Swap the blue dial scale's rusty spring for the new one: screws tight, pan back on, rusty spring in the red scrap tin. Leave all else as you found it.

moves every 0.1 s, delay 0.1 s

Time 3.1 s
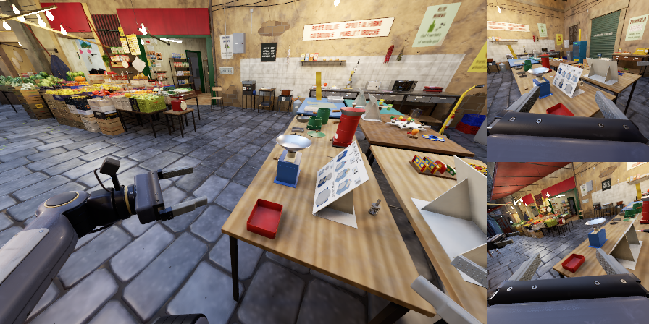C530 R571565282466507594593517532110e574579153 L471563332587507549548512413110e441555228 E530530

hold
R500498501 L500498501
R500494501e500494500 L500494501e500494500
R500489500e500488500 L500489500e500488500
R500483500e500483499 L500483500e500482500
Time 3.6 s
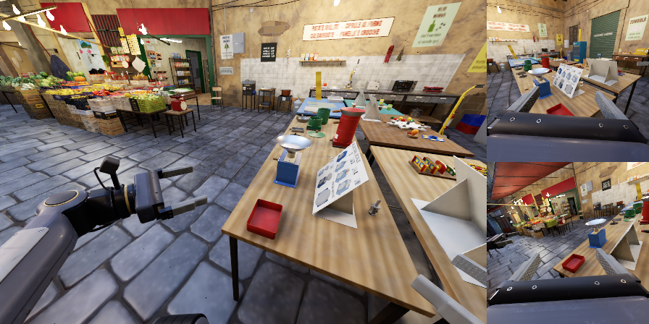C530 R571564282466507594593517532110e574579153 L471562332587507549548512413110e441555228 E530530

R500479500e500479500 L500479500e500480500
R500473501e499475501 L500473501e500477500
R500472501e499474501 L500472501e501477500
R500475501e499476501 L500475501e501478500
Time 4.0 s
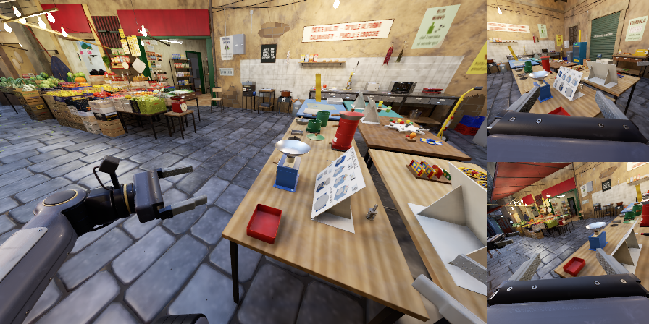C530 R571563282466507594593517532110e574578153 L471561332587507549548512413110e441555228 E530530

R500479500e500479500 L500479500e500479500
R500478500e500479500 L500478500e500478500
R500477500e500478500 L500478500e500478500
R500479501e501478500 L500479501e500478500
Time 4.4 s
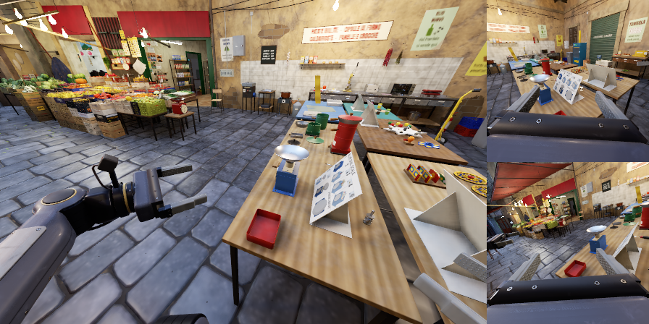C530 R571563282466507594593517532110e574578153 L471561332587507549548512413110e441555228 E530530

R500479501e501479500 L500479501e499478500
R500478501e500478500 L500478501e500478500
R500479500e500479500 L500479501e500479500
R500479500e500479500 L500479501e500479500
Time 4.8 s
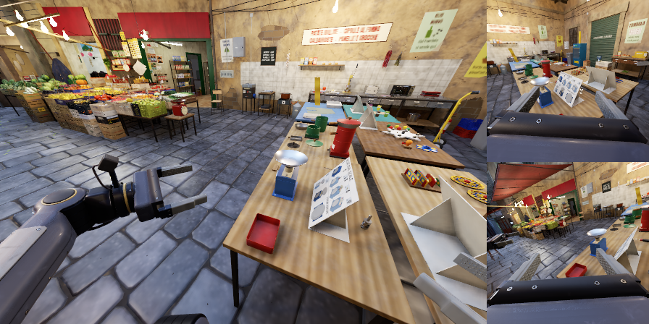C530 R571563282466507594593517532110e574578153 L471561332587507549548512413110e441555228 E530530

R500479501e500479500 L500479500e500479500
R500480501e500479500 L500480500e500479500
R500478501e500478500 L500478501e500478500
R500478500e500478500 L500478501e500478500
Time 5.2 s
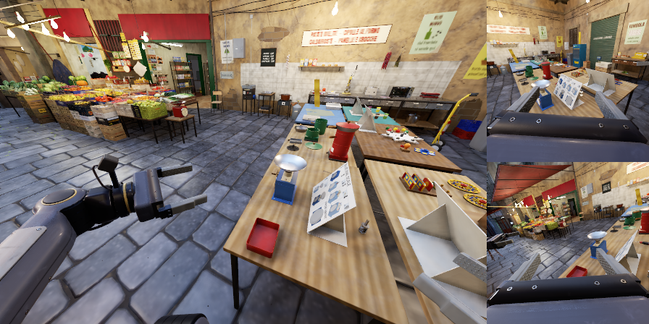C530 R571563282466507594593517532110e574579153 L471561332587507549548512413110e441556228 E530530

R500478501e500478500 L500478501e500478500
R500479501e501479500 L500479500e500479500
R500482501e501481499 L500482500e500479500
R500487500e502484498 L500487500e499481500
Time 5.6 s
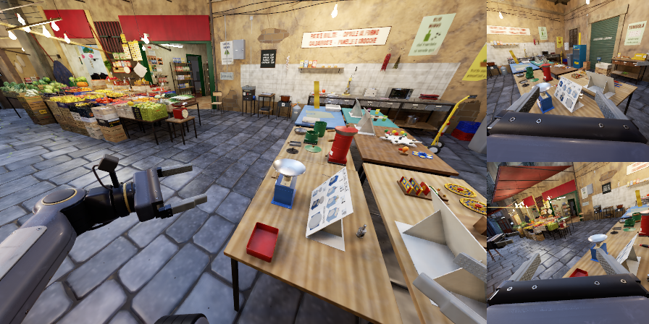C530 R571563282466507594593517532110e574579153 L471561332587507549548512413110e441556228 E530530

R500493500 L500493501
L500498501
hold
hold
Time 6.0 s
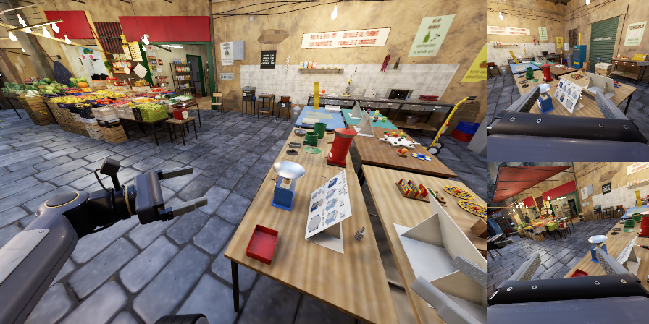C530 R571565282466507594593517532110e574579153 L471563332587507549548512413110e441555228 E530530

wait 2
E490510
E467535
E436568
E411596
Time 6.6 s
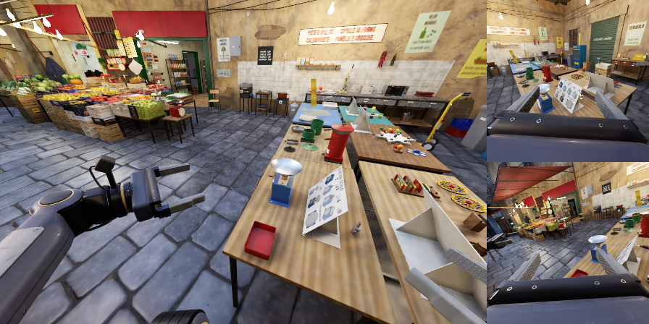C534 R567563287460507592591517538110e579577159 L465561331583507555554512417110e441553225 E526534

E402606
E414593
E441563
hold
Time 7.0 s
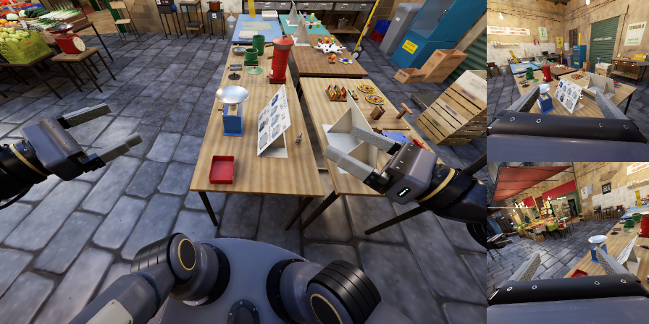C557 R540555313429507570570517569110e599569198 L429553316557507582581512442110e447546209 E504558

hold
hold
hold
hold
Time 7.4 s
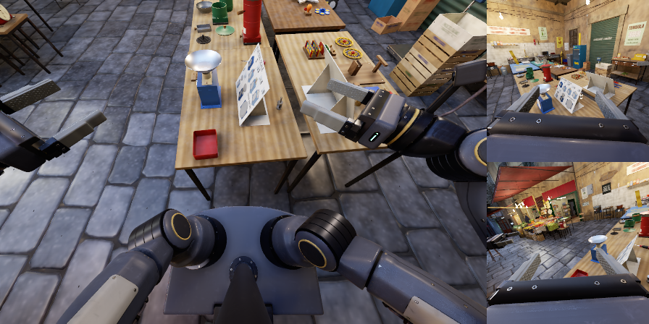C562 R535554317424507565565517574110e601568207 L424552312551507586585512448110e448544206 E500562

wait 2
B508501500
B523504500
B539507500
B548509499
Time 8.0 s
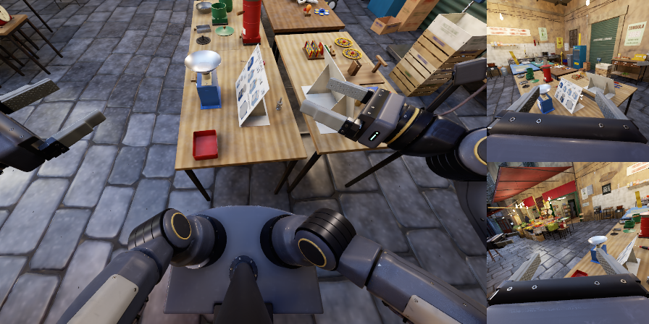C562 R535554318424506565565517574110e601568212 L423551312551507586585513449110e447544211 E500562

B549509499
B545508500
B531505500
hold
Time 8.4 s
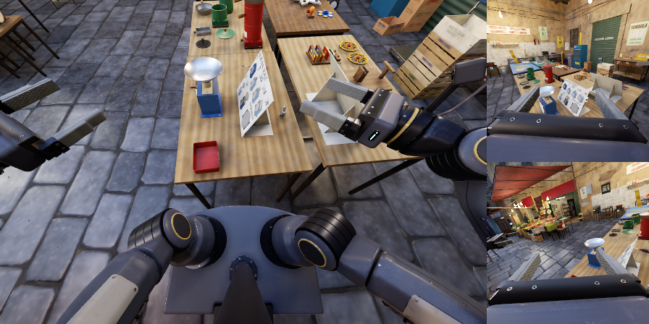C562 R535554317424507565565517574110e602568205 L424552311551507586585512448110e449544205 E500562

hold
hold
hold
hold
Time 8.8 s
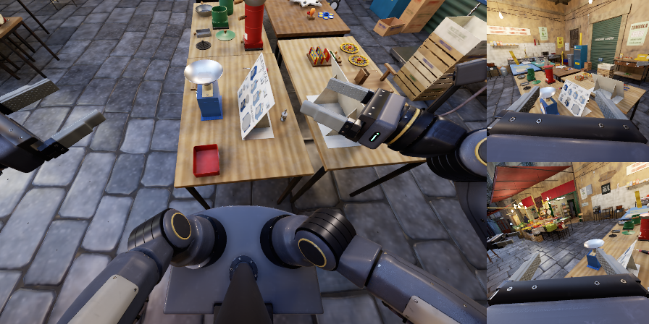C562 R535554317424507565565517574110e601568207 L424552311551507586585512449110e448544207 E500562

hold
hold
hold
hold
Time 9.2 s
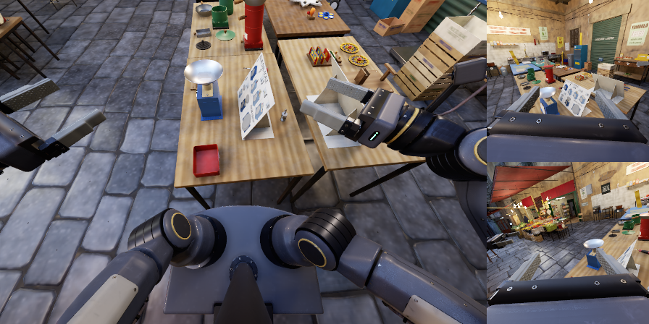C562 R535554317424507565565517574110e601568207 L424552312551507586585512448110e448544206 E500562

R500500502
R500500505500501499500
R500499508499502499500
R501499512499502498500
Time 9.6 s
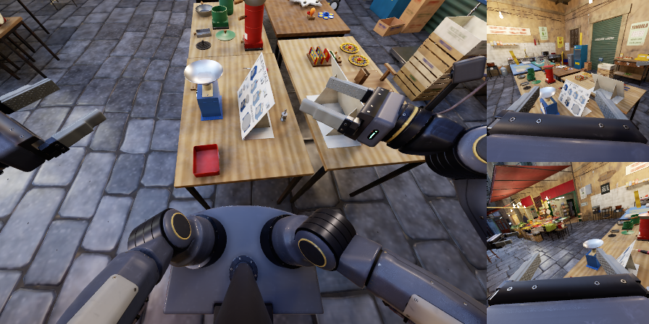C562 R535554319425508566566517573110e601567207 L424552312551507586585512448110e448544206 E500562

R501499517498503498500e492483508
R502499522498504497500e489478511
R502500527498505497500e487475514
R503501531497506496500
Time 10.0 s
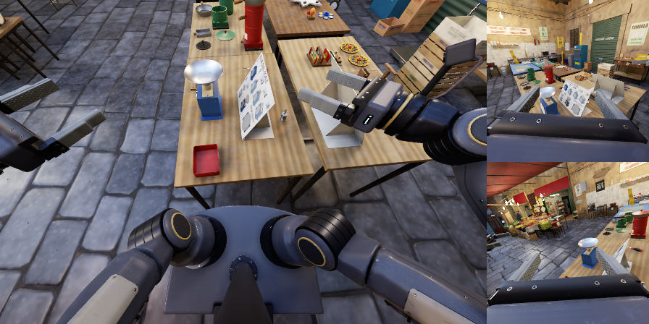C562 R536554327429512569570516569110e597558212 L424552312551507586585512448110e449544206 E500562

R503503536496506495500
R504505539496506495500e484470527
R506508544496507495500e481470531
R506511546496508494500e480471534
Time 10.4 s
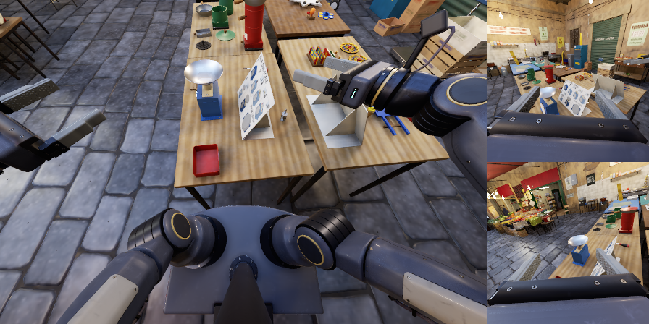C562 R538556343437521574577515562110e590546223 L424552311551507586585512449110e449544206 E500562

R507515549495508493500e480473539
R509520552495508493500e480474545
R510525553495507494500e482479548
R512530555495508494500e482482552
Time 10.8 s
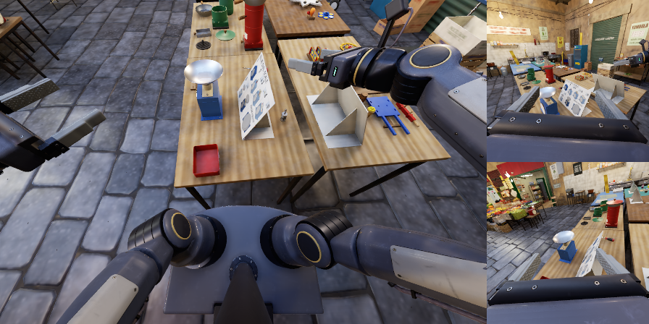C562 R541563364447533579585511552110e583535241 L424552311551507586585512449110e449544206 E500562

R513536555494508493500
R514541554493507493500
R516546552493507493500
R518551550493507494500
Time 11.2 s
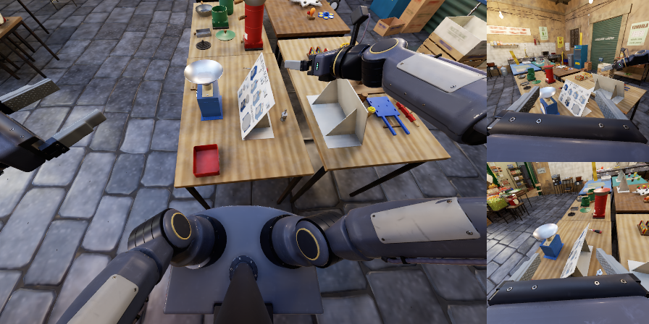C562 R547580386459545579590507543110e576532265 L424552311551507586585512449110e449544206 E500562

R519555546493507494500e493510558
R520558541493506494500e496515555
R520561536494506495500
R519562532494505495500
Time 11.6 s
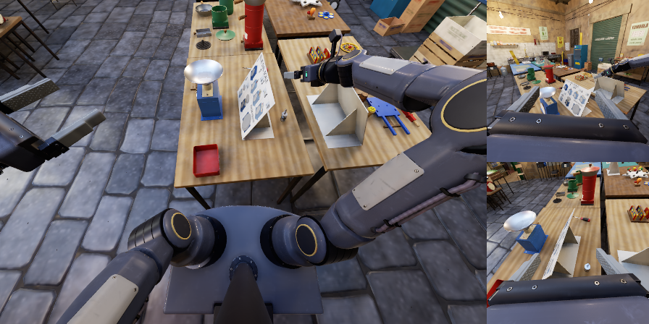C562 R555604404470556577594504534110e573537288 L424552311551507586585512448110e449544206 E500562

R520562527493505496500
R519562522493505496500
R518559517494504496500
R517558513495504497500
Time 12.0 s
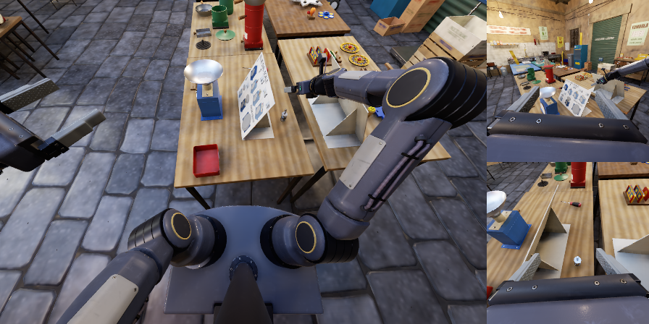C562 R563630414478565573596501528110e573548307 L424552311551507586585512448110e449544205 E500562

R515554510495503498500
R513550506495503498500
R511543504496503498500
R510537501497502498500
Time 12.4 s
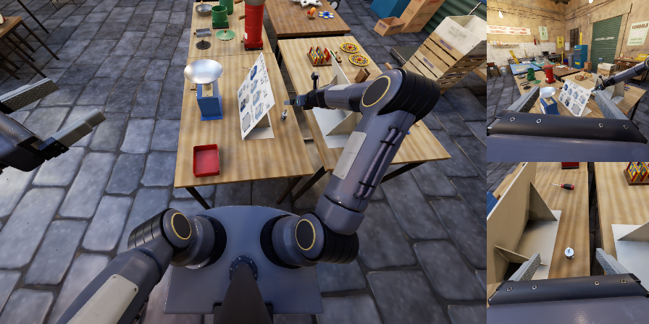C562 R569652417483571569597501524110e575560317 L424552311551507586585512448110e449544205 E500562

R508529500497502499500
R506522499
R503515499498501499500
R502508499
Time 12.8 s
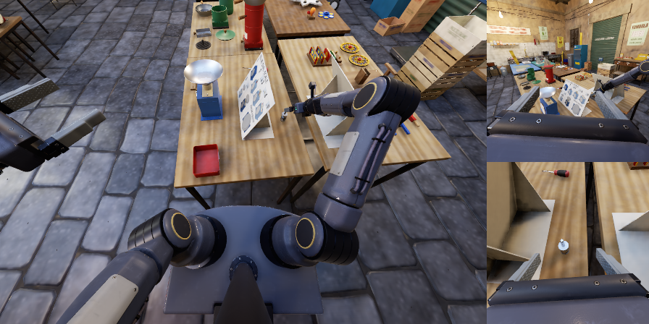C562 R571662418485573567598500522110e576566321 L424552311551507586585512448110e449544205 E500562

hold
hold
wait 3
R500498498
hold
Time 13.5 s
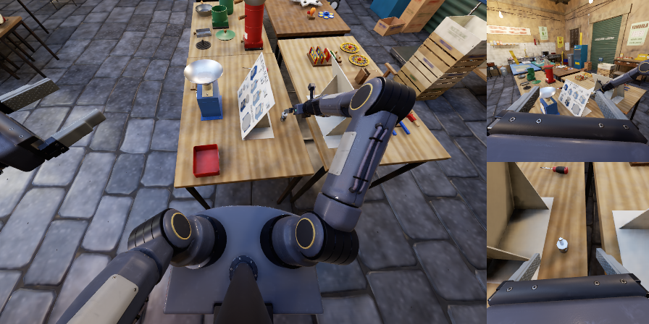C562 R571663418485574566598500522110e576566322 L424552311551507586585512448110e449544205 E500562

hold
hold
R496504503500500500460
R492510507500500500460
R487517513500500500460
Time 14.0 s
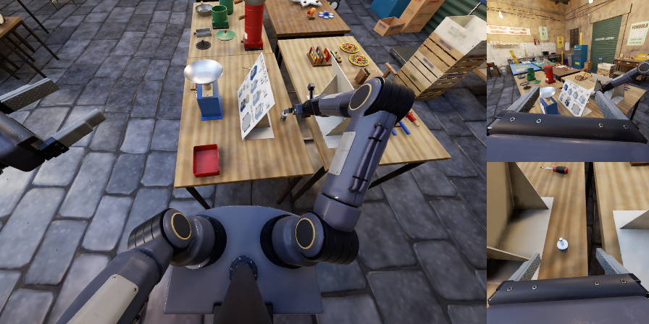C562 R571664419485574566598500522110e576566322 L424552311551507586585512448110e449544206 E500562

R484522518
R485524520501500500460
R488524519501500500467
R492521518
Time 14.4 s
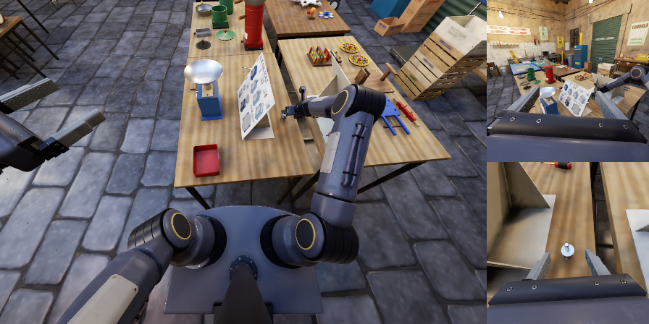C562 R565673426485573566598500522061e571575329 L424552311551507586585512448110e449544205 E500562

R494519517
R497514513
R498510509
R499505505
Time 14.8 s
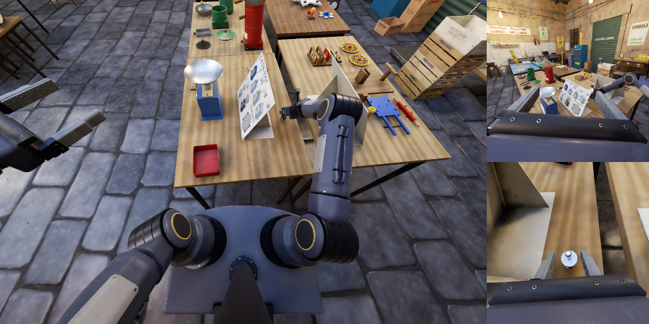C562 R563681433485573566598500522050e566587335 L424552311551507586585512448110e449544205 E500562

hold
hold
R500499499500500500460
R500499499500500500460
R500499499500500500460
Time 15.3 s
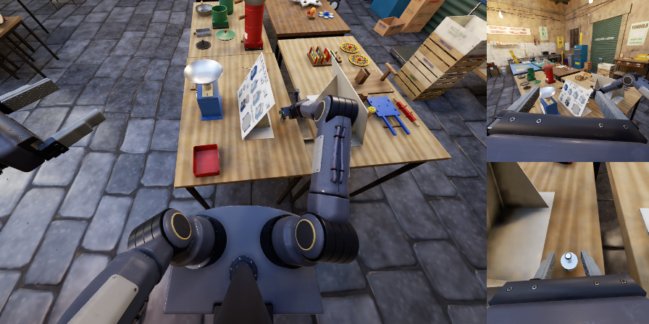C562 R562682434485573566598500522050e565588335 L424552311551507586585512448110e449544205 E500562

hold
R501499499500500500462
R500499500
hold
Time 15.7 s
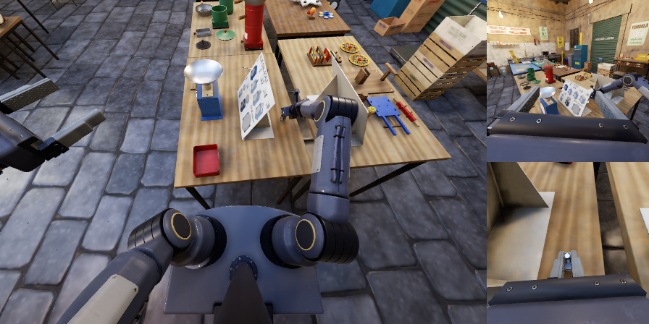C562 R563682434485573566598500522011e565588335 L424552311551507586585512448110e449544205 E500562

hold
R500499499
hold
R500498499
R500493499
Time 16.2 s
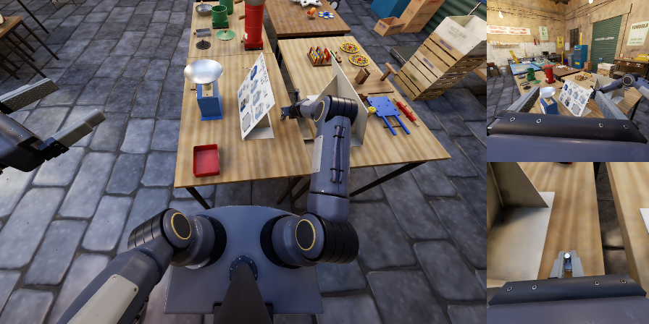C562 R562682434485573566598500522011e565588335 L424552311551507586585512448110e449544205 E500562

R500486499
R500483499
R500484499
R500491499
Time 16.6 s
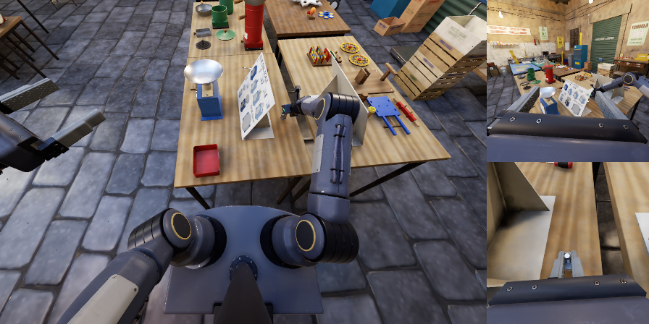C562 R563677434485573566598500522011e564585335 L424552311551507586585512448110e449544205 E500562

R500495499
hold
hold
R500498491
R500497480
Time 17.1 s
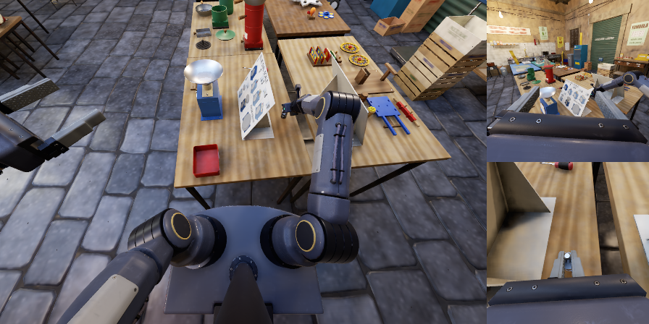C562 R562675433485573566598500522011e564582334 L424552311551507586585512448110e449544205 E500562

R500496466
R500495456500499501500
R499495448500498501500
R499495445
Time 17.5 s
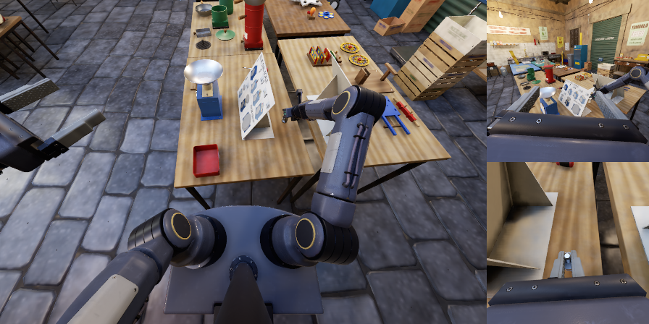C562 R562674419485573566598500522011e581574325 L424552311551507586585512448110e449544205 E500562

R498494444500498500500
R496493444500498500500
R489494446500497500500
R482494448500497500500
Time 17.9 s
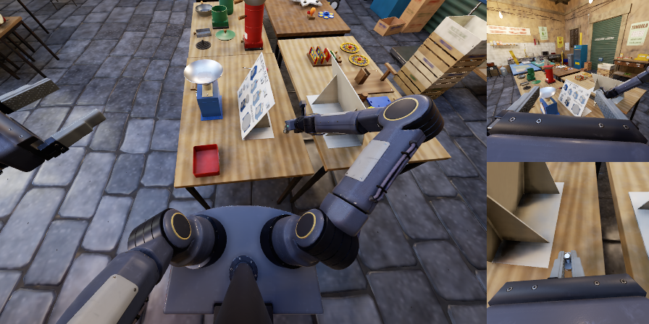C562 R561672397484573566597500525011e601573310 L424552311551507586585512448110e448544206 E500562

R471495456500497501500
R460496464499497501500
R451498476499496500500
R446498484500496500500
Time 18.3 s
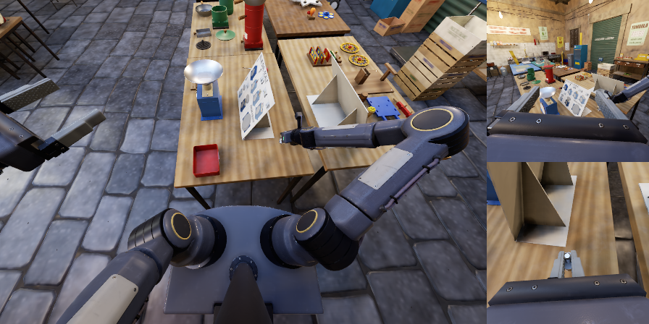C562 R548670380480573565596500529011e603573309 L424552311551507586585512448110e448544206 E500562

R443499489500496500500
R444498492500496501500
R445498493500496501500
R445498493500497500500
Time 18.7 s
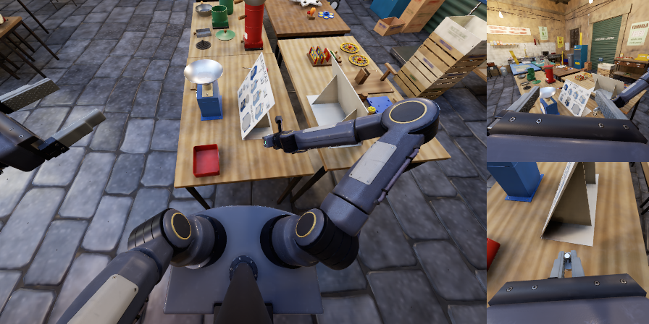C562 R528670376477573564594500534011e596575317 L424552311551507586585512448110e449544206 E500562

R445498494500497500500
R443499495500496500500
R446501503500496500500
R447503511500496500500
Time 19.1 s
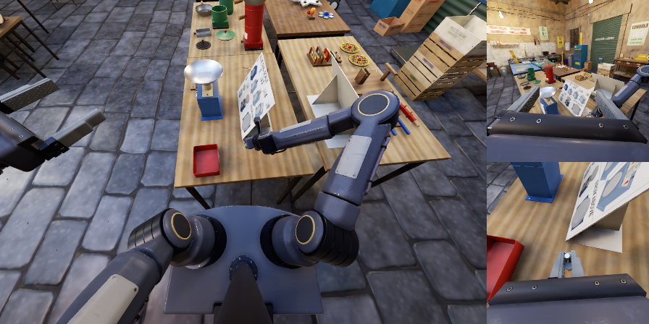C562 R502670375473574562592500539011e577580329 L424552311551507586585512449110e449544206 E500562

R455506524500496500500
R461509533
R469510539501497501500
R475510538501497501500
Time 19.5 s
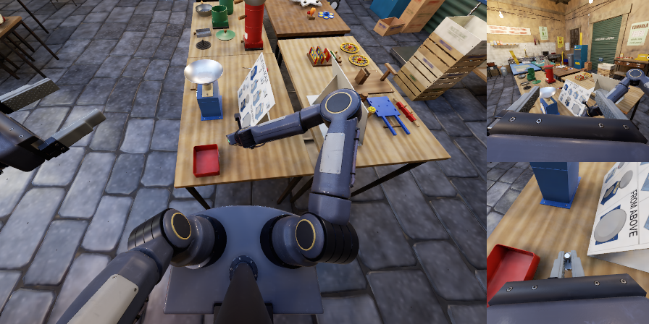C562 R484673386471574561590500543011e562586336 L424552311551507586585512449110e449544205 E500562

R483512529
R491514517500499500500
R497514507
R500512503500500500539
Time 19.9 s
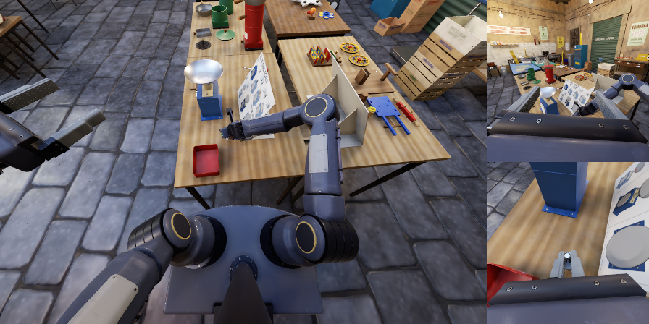C562 R477678396469574560589500545011e556591338 L424552311551507586585512448110e449544205 E500562

R501507500
R502502499501500500500
R502499499
hold
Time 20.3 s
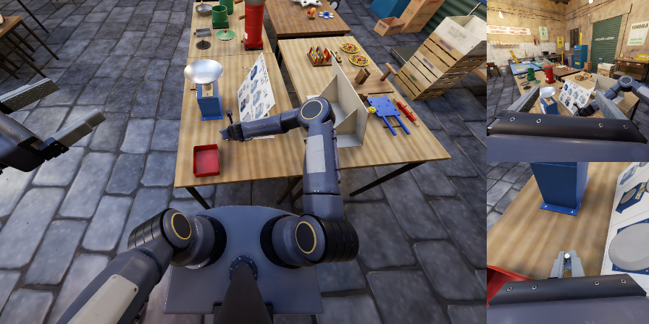C562 R477682397469573560589500546018e555594338 L424552311551507586585512448110e449544205 E500562

hold
hold
hold
hold
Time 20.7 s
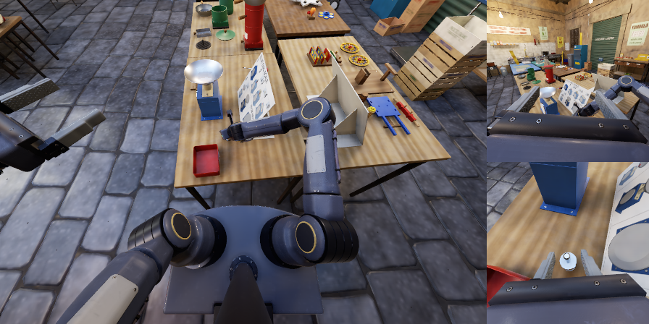C562 R477682397469573561589500546050e555594338 L424552311551507586585512448110e449544205 E500562

hold
hold
hold
R501499500
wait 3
R502491496500500500504
R505482492
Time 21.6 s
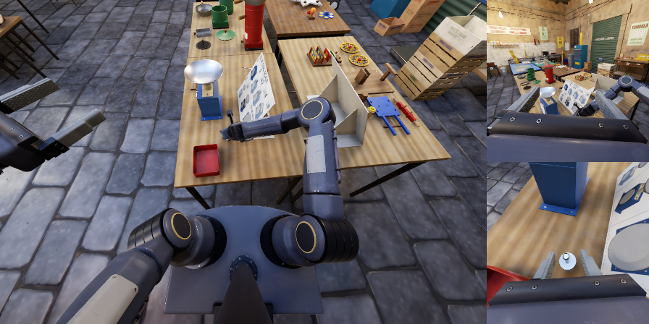C562 R477682397469573560589500546050e556593338 L424552311551507586585512448110e449544205 E500562

R511472486
R519467481500499500500
R528468476500497500500
R536472473500496500500
